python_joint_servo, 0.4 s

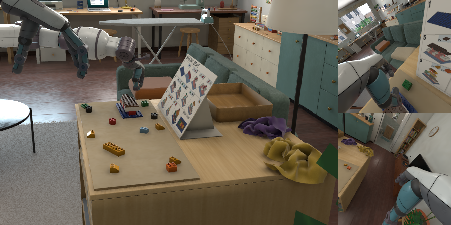R joints 108 66 -47 113 -102 101 -141, 631 -366 486, -1 -1 -100, 100 0 -1, 119, tips 21 -14 152, 30 130 154, 6 130 155. L joints 91 69 -75 76 47 -82 94, 736 745 97, 5 -1 -100, -14 -99 1, 23, tips 25 -28 133, 25 -88 135, 9 -54 93. Torso joints 492. Base. Camera 909 -1314 736, -1 94 -35, 100 2 2
right.servo_j([1.877, 1.153, -0.819, 1.971, -1.786, 1.756, -2.455])
right.gripper.move(0.119)
right.move_thumb(0.021, -0.014, 0.152)
right.move_index(0.030, 0.130, 0.154)
right.move_middle(0.006, 0.130, 0.155)
left.servo_j([1.594, 1.209, -1.317, 1.325, 0.825, -1.426, 1.639])
left.gripper.move(0.023)
left.move_thumb(0.025, -0.028, 0.133)
left.move_index(0.025, -0.088, 0.135)
left.move_middle(0.009, -0.054, 0.093)
torso.move(0.492)
base.move(0.000, 0.000, 0.000)

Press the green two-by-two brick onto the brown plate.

right.servo_j([1.876, 1.154, -0.818, 1.972, -1.784, 1.755, -2.454])
left.servo_j([1.620, 0.983, -1.298, 0.999, 0.797, -1.674, 1.877])
left.move_middle(0.009, -0.055, 0.092)
